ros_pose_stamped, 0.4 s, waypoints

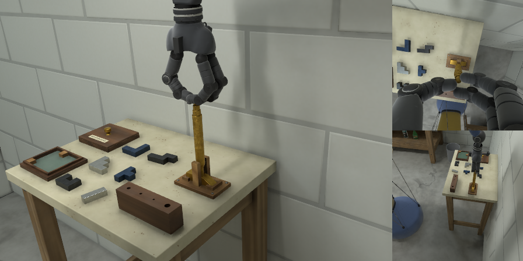R 854 -50 220, 1 1 -100, 1 -100 -1, 0, tips 0 -13 159, 15 14 161, -15 2 156. Camera 187 -532 509, 74 54 -40, 56 -83 -7
pose: {position: {x: 0.8538, y: -0.0496, z: 0.2201}, orientation: {x: -1.000, y: -0.005, z: -0.003, w: 0.005}}
gripper: {position: 0.0000}
thumb: {thumb_x: 0.0000, thumb_y: -0.0131, thumb_z: 0.1586}
index: {index_x: 0.0152, index_y: 0.0138, index_z: 0.1611}
middle: {middle_x: -0.0152, middle_y: 0.0024, middle_z: 0.1557}

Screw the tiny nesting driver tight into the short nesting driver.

pose: {position: {x: 0.8556, y: -0.0441, z: 0.2187}, orientation: {x: -0.916, y: 0.400, z: 0.000, w: 0.003}}
gripper: {position: 0.0002}
thumb: {thumb_x: 0.0000, thumb_y: -0.0007, thumb_z: 0.1506}
index: {index_x: 0.0152, index_y: -0.0008, index_z: 0.1531}
middle: {middle_x: -0.0152, middle_y: -0.0005, middle_z: 0.1542}
